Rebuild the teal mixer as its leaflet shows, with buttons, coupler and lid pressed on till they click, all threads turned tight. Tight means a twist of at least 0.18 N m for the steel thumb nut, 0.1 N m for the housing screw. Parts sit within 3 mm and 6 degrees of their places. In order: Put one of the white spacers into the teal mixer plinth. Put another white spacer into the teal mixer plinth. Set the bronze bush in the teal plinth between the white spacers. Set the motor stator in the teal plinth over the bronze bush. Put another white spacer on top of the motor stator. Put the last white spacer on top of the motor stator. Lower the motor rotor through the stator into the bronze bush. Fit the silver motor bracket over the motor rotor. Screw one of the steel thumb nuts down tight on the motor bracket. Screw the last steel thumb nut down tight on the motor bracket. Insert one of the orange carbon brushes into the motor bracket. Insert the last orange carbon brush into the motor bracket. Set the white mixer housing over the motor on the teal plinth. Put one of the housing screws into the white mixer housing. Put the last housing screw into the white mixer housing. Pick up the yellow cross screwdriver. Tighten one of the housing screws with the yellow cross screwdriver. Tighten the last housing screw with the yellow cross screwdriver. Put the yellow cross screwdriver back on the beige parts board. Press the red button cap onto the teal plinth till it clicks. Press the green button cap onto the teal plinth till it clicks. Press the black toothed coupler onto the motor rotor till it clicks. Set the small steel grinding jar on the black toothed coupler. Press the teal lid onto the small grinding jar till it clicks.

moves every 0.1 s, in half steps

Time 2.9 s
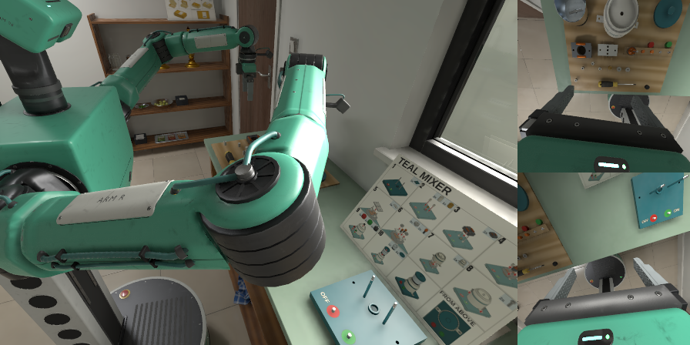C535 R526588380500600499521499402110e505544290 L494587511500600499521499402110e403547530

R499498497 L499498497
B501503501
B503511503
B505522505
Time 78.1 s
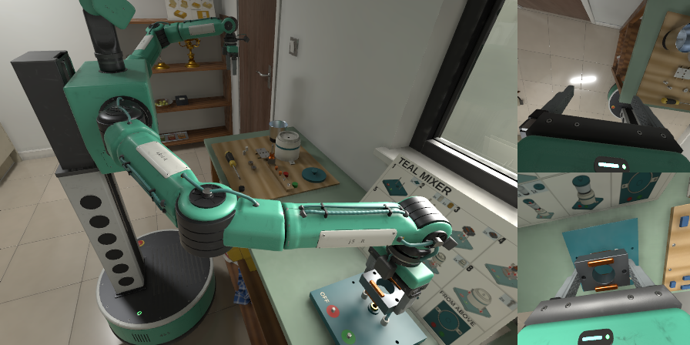C535 R576637328499600499535500407084e483578324 L469587606500600499534499406110e376547612

hold
R495510502
R495528502
R495538502
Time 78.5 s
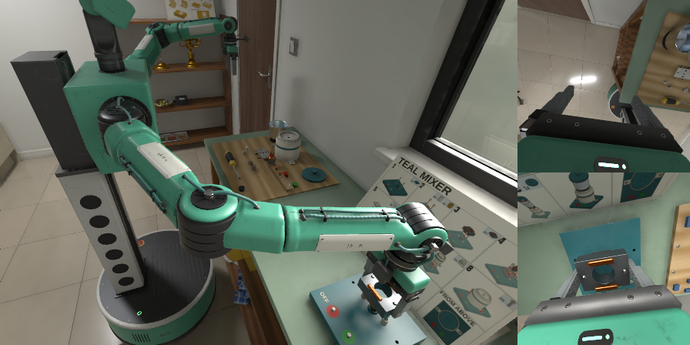C535 R576642328499600499536500407084e483579324 L469587606500600499534499406110e376547612

R496538503
R497530501
R497518501
R495504502
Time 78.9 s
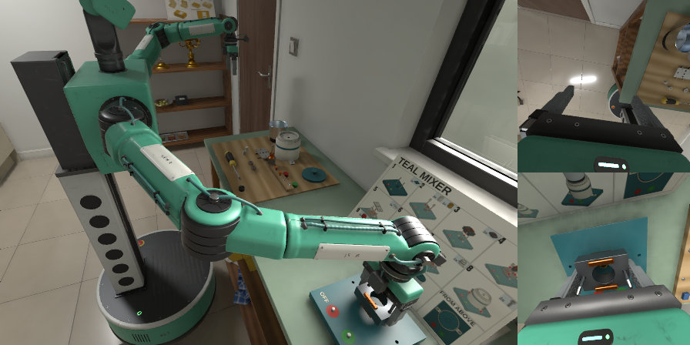C535 R576650328498600499536500407084e484582325 L469587606500600499534499406110e376547612

hold
R497490501
hold
R497494501500502500510
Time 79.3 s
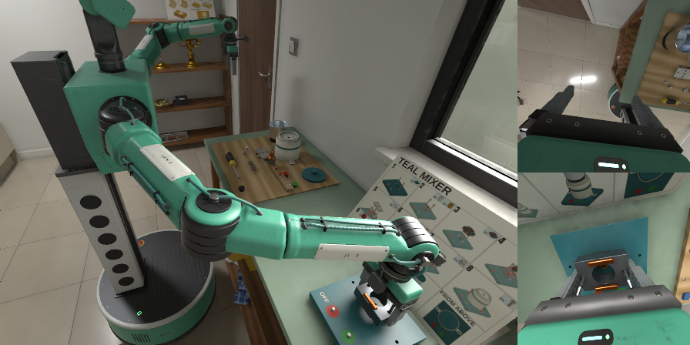C535 R576650328498600499535500406084e484582325 L469587606500600499534499406110e376547612

R497496501500500500508
hold
hold
R497494501
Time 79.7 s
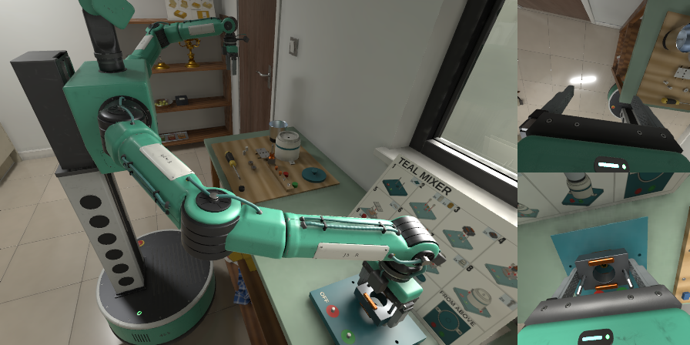C535 R576650328498600499535500407092e484582325 L469587606500600499534499406110e377547612

R497476501
R497454501
R496432500
R496416504
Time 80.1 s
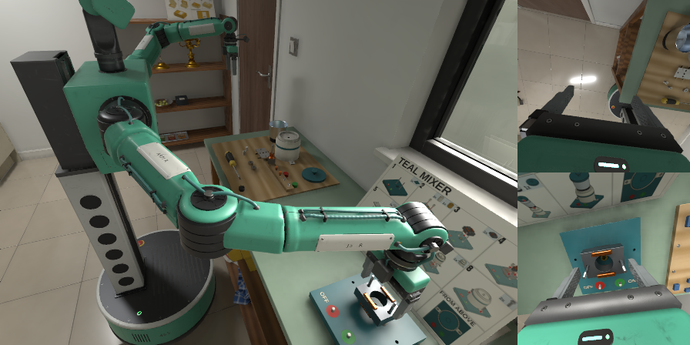C535 R576638328499600499535500407092e484580324 L469587606500600499534499406110e377547612

R489416517e497474496
R482426536500500500495e494476495 Le505494498
R471452564e489488490
R462480586500500500497e486500488
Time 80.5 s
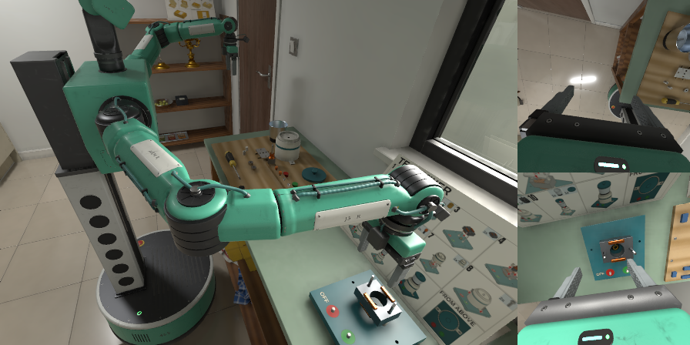C535 R571626339499600499535499407084e481575322 L469587606500600499534499406110e376547612

R457498595e488498492
R456506597500500500496
R456508599
R456510599502500501496
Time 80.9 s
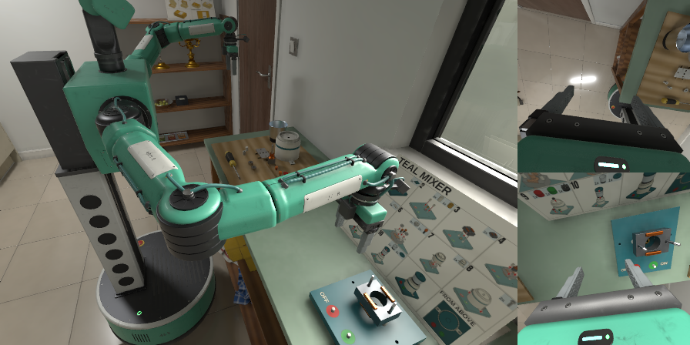C535 R562627360500600498535499406076e479575320 L469587606500600499534499406110e377547612

R457510599
R457510599502500501496
R456510599
R456510599502500501497e526500520
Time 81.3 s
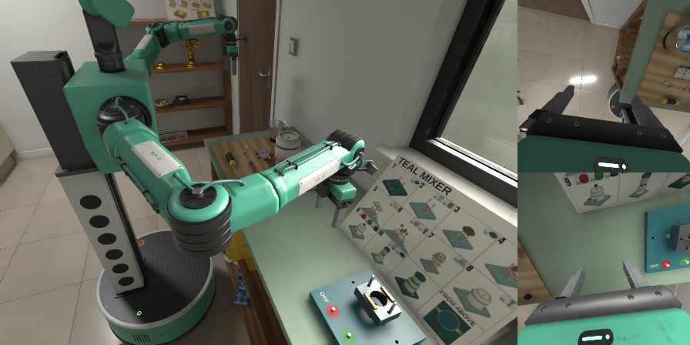C535 R553630382499600499535499406069e481577322 L469587606500600499534499406110e377547612

R456510599e530498524
R456508599500500500496e534502530
R456508597e537504534
R458508598502500501496e539502539
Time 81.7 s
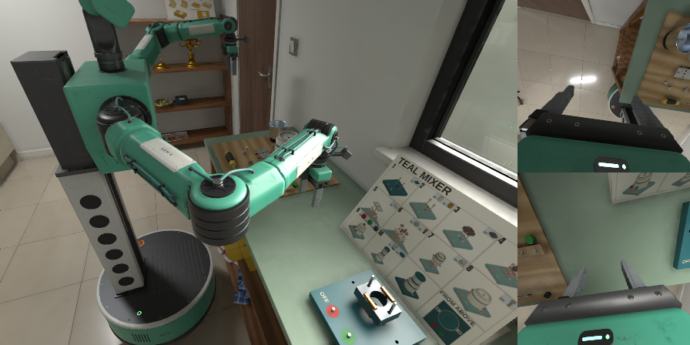C535 R544632404500600499535499406061e488577328 L469587606500600499534499406110e376547612

R456510597e540502545
R456510597500500500496e544504551
R456508599e544504555
R456508599502500501497e544504560
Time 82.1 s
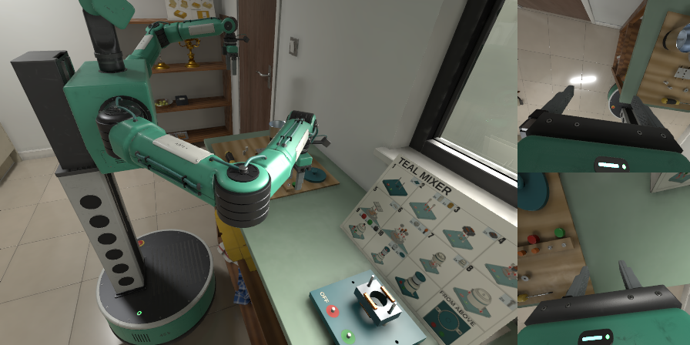C535 R534634426499600499535499406054e497577339 L469587606500600499534499406110e376547612

R456510597
R457510595500500500496
R456508597
R456508597503500499496e539504584
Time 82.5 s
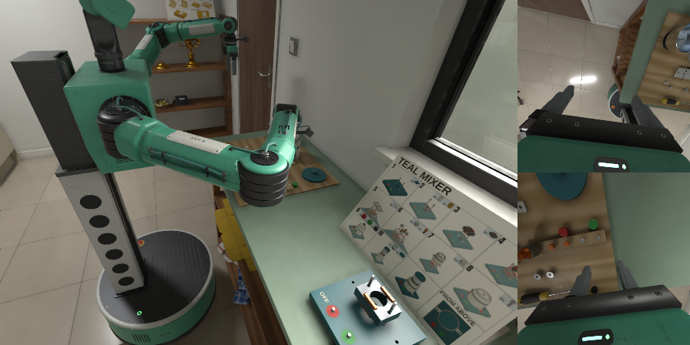C535 R525637448499600499535499406046e507579355 L469587606500600499534499406110e376547612

R456508597e534504584 Le506502501
R456510594500498500496e532508592
R456510594e528510592
R456508597502500501497e523510594
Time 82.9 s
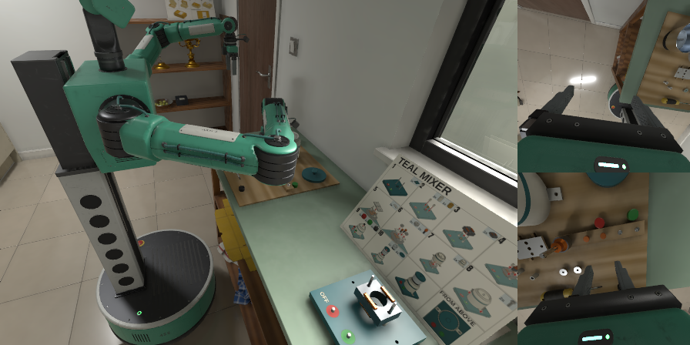C535 R516639469499600499536499407039e514580374 L469587606500600499534499406110e376547612

R456508597e518508598
R457508595501500498496
R457506595
R456508594502500501496
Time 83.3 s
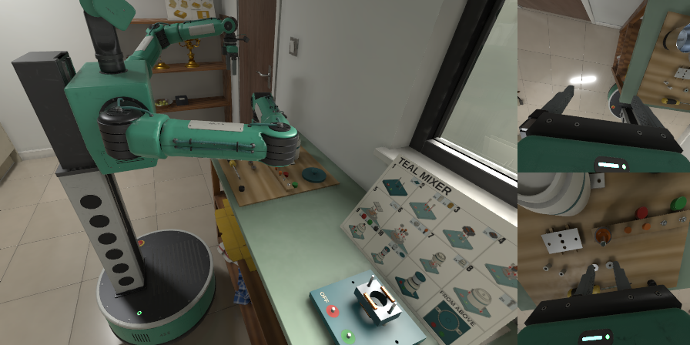C535 R507641491500600499535499406031e517581396 L469587606500600499534499406110e377548612

R456510594
R457510595503500499497e489508604
R457510595e483506601
R456510592501500498496e478508598
